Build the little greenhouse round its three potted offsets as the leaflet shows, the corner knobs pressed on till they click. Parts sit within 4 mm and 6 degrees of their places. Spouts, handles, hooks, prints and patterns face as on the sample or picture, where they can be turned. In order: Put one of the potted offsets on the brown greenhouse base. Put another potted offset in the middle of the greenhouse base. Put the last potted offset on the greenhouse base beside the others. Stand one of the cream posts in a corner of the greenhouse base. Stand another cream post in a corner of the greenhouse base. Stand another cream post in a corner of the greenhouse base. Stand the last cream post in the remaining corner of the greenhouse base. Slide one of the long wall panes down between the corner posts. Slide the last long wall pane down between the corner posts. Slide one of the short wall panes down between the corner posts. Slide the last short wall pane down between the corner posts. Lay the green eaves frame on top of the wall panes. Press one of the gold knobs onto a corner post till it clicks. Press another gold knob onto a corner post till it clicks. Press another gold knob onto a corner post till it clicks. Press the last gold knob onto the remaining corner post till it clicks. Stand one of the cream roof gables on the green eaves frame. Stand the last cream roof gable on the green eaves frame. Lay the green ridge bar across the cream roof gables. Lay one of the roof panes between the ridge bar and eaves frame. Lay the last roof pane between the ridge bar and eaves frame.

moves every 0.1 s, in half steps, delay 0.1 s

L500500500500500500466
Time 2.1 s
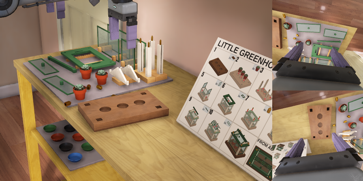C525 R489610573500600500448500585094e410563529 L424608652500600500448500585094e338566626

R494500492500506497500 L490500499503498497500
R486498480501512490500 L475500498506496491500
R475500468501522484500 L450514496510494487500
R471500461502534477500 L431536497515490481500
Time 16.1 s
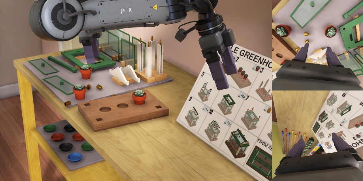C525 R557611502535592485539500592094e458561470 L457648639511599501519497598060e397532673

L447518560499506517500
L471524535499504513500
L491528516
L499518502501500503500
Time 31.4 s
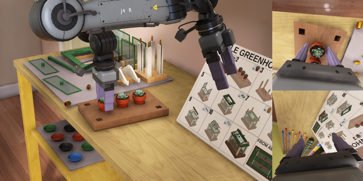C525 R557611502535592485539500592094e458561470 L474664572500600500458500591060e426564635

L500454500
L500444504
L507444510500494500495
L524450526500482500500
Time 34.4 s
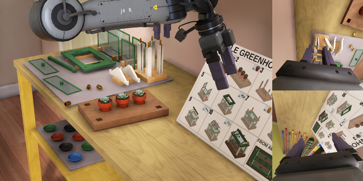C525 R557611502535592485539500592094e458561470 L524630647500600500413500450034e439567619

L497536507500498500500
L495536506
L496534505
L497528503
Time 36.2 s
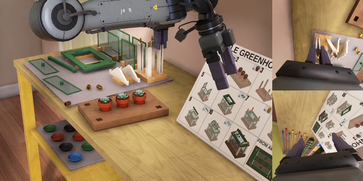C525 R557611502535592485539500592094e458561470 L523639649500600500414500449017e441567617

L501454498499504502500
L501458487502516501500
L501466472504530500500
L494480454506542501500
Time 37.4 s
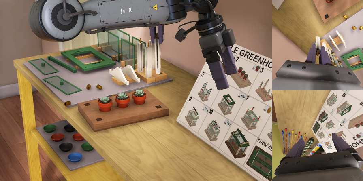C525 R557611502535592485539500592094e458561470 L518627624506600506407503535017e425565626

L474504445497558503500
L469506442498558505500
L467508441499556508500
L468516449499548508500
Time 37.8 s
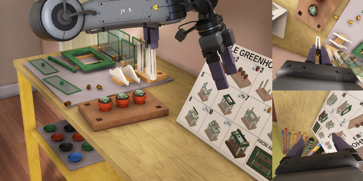C525 R557611502535592485539500592094e458561470 L512628612505600502432502573017e420564625

L470524458497538507500
L480528476498526505500
L491528490499514502500
L499516497
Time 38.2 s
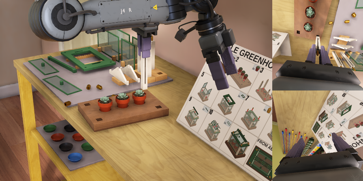C525 R557611502535592485539500592094e458561470 L506633603500600500456500590017e419564625

hold
L500500500
hold
hold
hold
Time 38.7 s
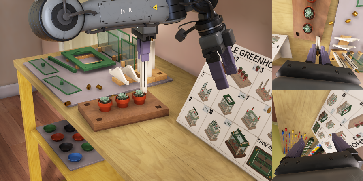C525 R557611502535592485539500592094e458561470 L506635602500600500458500591017e420564625

hold
L500502500
L499506502502502501500
L501510503
L501512503
L500510500
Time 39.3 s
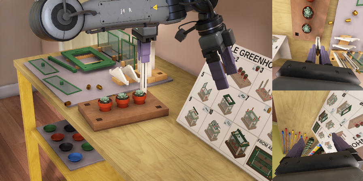C525 R557611502535592485539500592094e458561470 L506636603500600500459500591017e420564626

hold
L500502500500500500500
hold
hold
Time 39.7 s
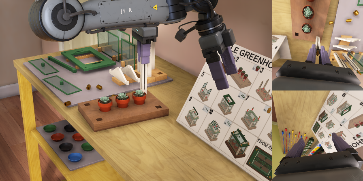C525 R557611502535592485539500592094e458561470 L506637602500600500459500591017e420564626

L497512501
L497520501
L496524500
L495526502
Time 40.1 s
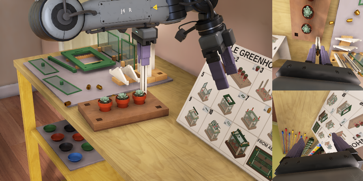C525 R557611502535592485539500592094e458561470 L506639603500600500459500591017e421564626

L495528502
L493528501
L493520501
L493516501
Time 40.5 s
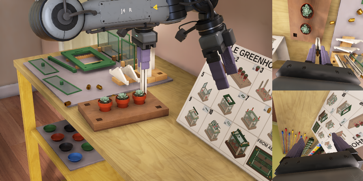C525 R557611502535592485539500592094e458561470 L506642603501600500459500591018e421564627

L496504500
L498496499
L500494500
L503494499
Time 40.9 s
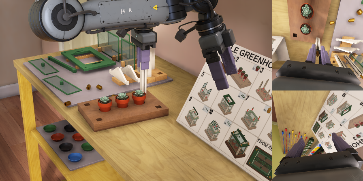C525 R557611502535592485539500592094e458562470 L505642603500600500459500591017e421564628

hold
hold
hold
L500498500
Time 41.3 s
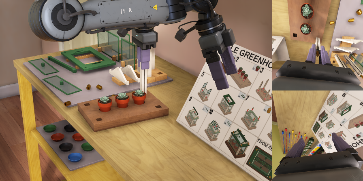C525 R557611502535592485539500592094e458561470 L506642603500600500459500591017e422564627

L500500500500500500510
L500500500500500500509
hold
hold
L500500500
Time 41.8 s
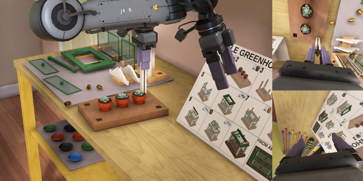C525 R557611502535592485539500592094e458561470 L506642603500600500459500591027e422564627

hold
L500498500
L500488500
L500478500
L500476500
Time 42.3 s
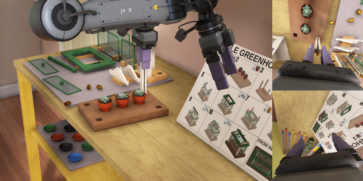C525 R557611502535592485539500592094e458561470 L506641603500600500459500591026e421564627

L500478500
L500486500
hold
hold
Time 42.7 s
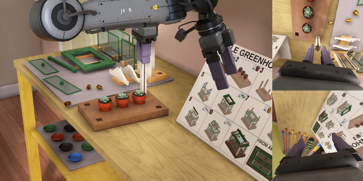C525 R557611502535592485539500592094e458561470 L506636602500600500459500591026e420564626

L500500500500500500484
hold
hold
hold
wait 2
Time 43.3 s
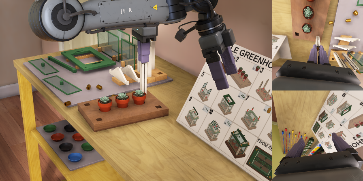C525 R557611502535592485539500592094e458561470 L506636603500600500459500591010e420564626

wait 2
L497508501
L496518500
L495520502
L493522501
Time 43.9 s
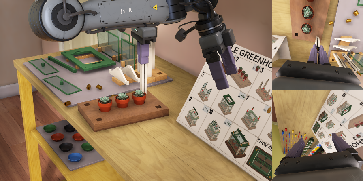C525 R557611502535592485539500592094e458561470 L505638603500600500459500591010e420564626

L490530502
L488538501
hold
hold
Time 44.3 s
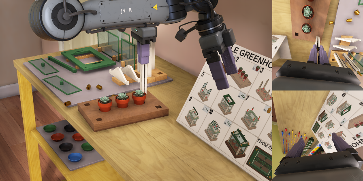C525 R557611502535592485539500592094e458561470 L505638603501600499459501591010e420564626

L491528500
L494516499
L498506499
L503496499
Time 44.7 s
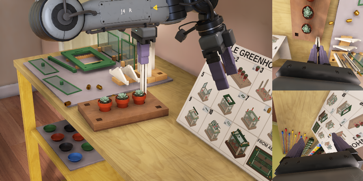C525 R557611502535592485539500592094e458562470 L505638603500600499459501591010e420564626

hold
L503496499
hold
hold
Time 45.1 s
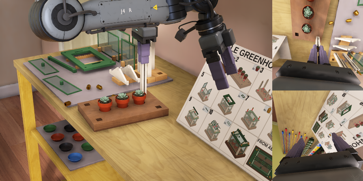C525 R557611502535592485539500592094e458562470 L506637602500600500459500591010e420564626

L500500500500500500520
hold
hold
hold
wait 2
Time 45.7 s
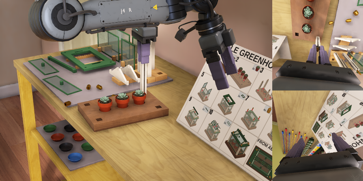C525 R557611502535592485539500592094e458561470 L506637602500600500459500591021e420564626

hold
hold
L500478500
L502456501
L501448503500498500500
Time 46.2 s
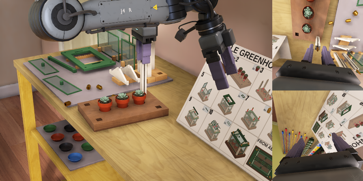C525 R557611502535592485539500592094e458561470 L506635602500600500459500591030e420564626

L501448507501496498504
L505462524504494495500
L510480546505488494500
L510496575505484494500
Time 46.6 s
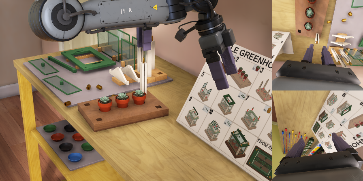C525 R557611502535592485539500592094e458561470 L506624605502600501457500590030e417564625

L511508593504484495500
L510508605501488498500
L506506608497494503500
L501508590495500506500
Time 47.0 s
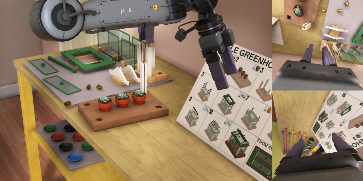C525 R557611502535592485539500592094e458561470 L509624625505600504447499585034e416563622

L500510568497502507500
L501518542498502505500
L504524521
L502518505
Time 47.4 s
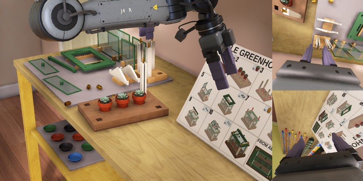C525 R557611502535592485539500592094e458561470 L509627640500600500447500585034e423565613

hold
L500500500
hold
hold
hold
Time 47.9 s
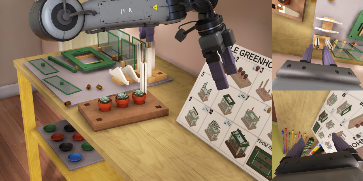C525 R557611502535592485539500592094e458561470 L509629641500600500447500585034e424565614

hold
L504516502499504502500
L506532505499508502500
L508536506
L505536502
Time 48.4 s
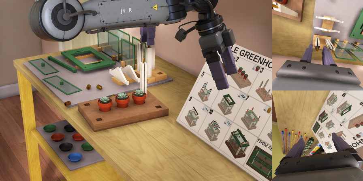C525 R557611502535592485539500592094e458561470 L510634642499600500450500587034e425565615

L505534502
L505528502
L504516502
hold
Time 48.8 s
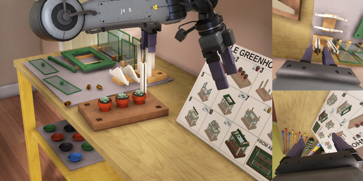C525 R557611502535592485539500592094e458561470 L511641642499600500450500587034e427566618

hold
L500500500500500500466
hold
hold
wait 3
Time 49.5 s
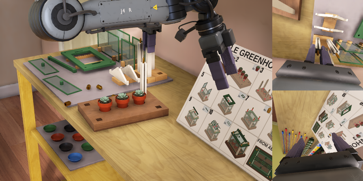C525 R557611502535592485539500592094e458561470 L511641642499600500450500587017e427566619

hold
hold
L500480500
L500460500
L500452500
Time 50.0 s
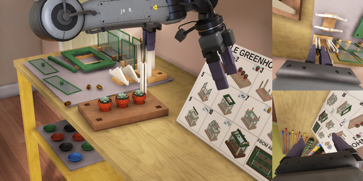C525 R557611502535592485539500592094e458561470 L511638642500600500450500587017e427566618

L500454496501502498500
L506466476502502496500
L510482452503502493500
L516492426505502489500
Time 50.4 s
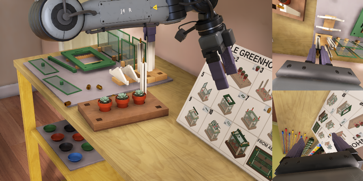C525 R557611502535592485539500592094e458561470 L512629639502600501451500587017e425565615

L516500404506504487500
L519502390504506486500
L515504384502506490500
L512504380500506496500
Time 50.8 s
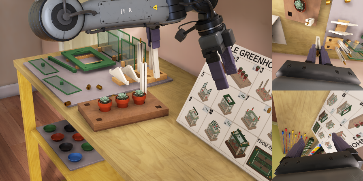C525 R557611502535592485539500592094e458561470 L516629617511599505454501589017e421564627

L512502380497506501500
L509502381496504509500
L506502384493504515500
L505506401493504515500
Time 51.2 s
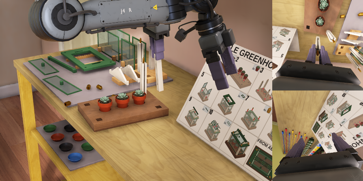C525 R557611502535592485539500592094e458561470 L518630590508600503457500590017e431566631

L502512426494502513500
L500520456
L498524479498500504500
L498516495
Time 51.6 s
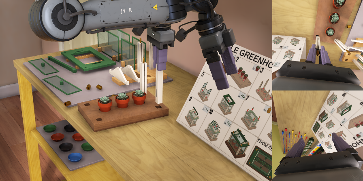C525 R557611502535592485539500592094e458561470 L518634576500600500458500591017e439567620

hold
hold
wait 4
L502504501
L502508501
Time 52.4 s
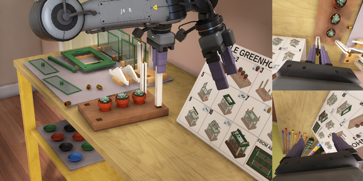C525 R557611502535592485539500592094e458561470 L518635576499600500458500591017e439567619

L500510500
L500510500
L500510500
L500506500
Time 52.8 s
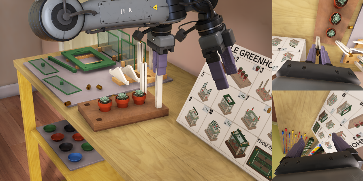C525 R557611502535592485539500592094e458561470 L518637576499600500458500591017e440567619

hold
hold
L497512501
L497520501
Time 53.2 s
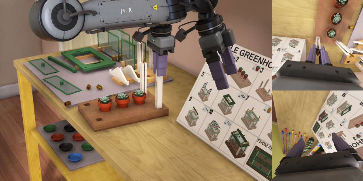C525 R557611502535592485539500592094e458561470 L518638576499600500458500591017e440567619

L497524503
L495526502
L495528502
L494528504e506500507
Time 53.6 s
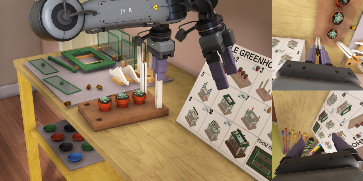C525 R557611502535592485539500592094e458561470 L518642576500600500458500591017e440567618

hold
hold
L496504500
L498496499
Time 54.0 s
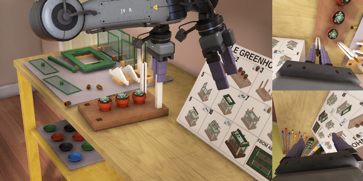C525 R557611502535592485539500592094e458561470 L518643576500600500458500591017e441567619

L500494500
hold
L501494498
hold
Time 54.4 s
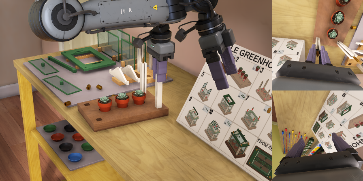C525 R557611502535592485539500592094e458562470 L518642576500600500458500591017e441567619

L500500500
hold
hold
hold
L499502502500500500513
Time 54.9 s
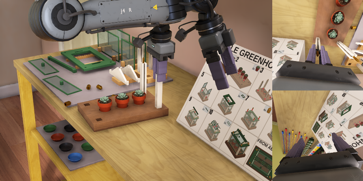C525 R557611502535592485539500592094e458561470 L518642576499600500458500591017e441567619

hold
hold
hold
L500500500
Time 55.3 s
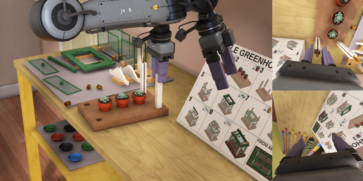C525 R557611502535592485539500592094e458561470 L518642576499600500458500591030e441567619

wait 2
L500486500
L500474500
L500472500
L500478500
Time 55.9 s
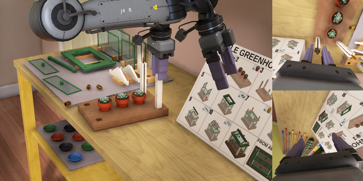C525 R557611502535592485539500592094e458561470 L518639576499600500458500591030e440567619

L501488498
hold
hold
L500500500500500500480
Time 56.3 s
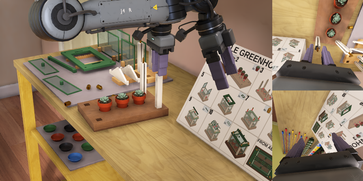C525 R557611502535592485539500592094e458561470 L518636576499600500458500591030e440567619

hold
hold
hold
hold
hold
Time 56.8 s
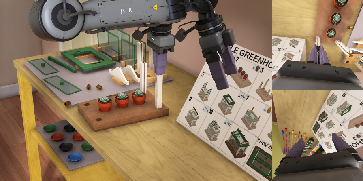C525 R557611502535592485539500592094e458561470 L518636576499600500458500591010e440567619

hold
L497508501
L497516503
L495520502
L492524503
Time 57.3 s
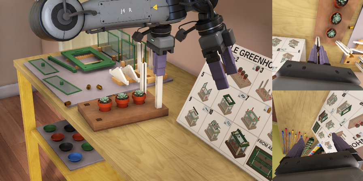C525 R557611502535592485539500592094e458561470 L518638576500600500458500591010e440567619

L489532504
L489540506
L488540508
L486538507
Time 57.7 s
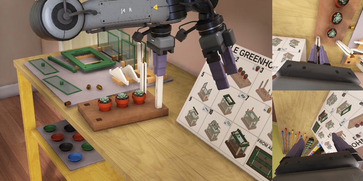C525 R557611502536592485539500592094e458561470 L518638576500600499458501591010e439566619

L489528506
L492516503
L497504501
L500496500
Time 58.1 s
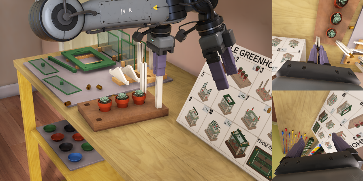C525 R557611502535592485539500592094e458562470 L518638576500600499458501591010e439567619

L503494499
L503494499
hold
hold
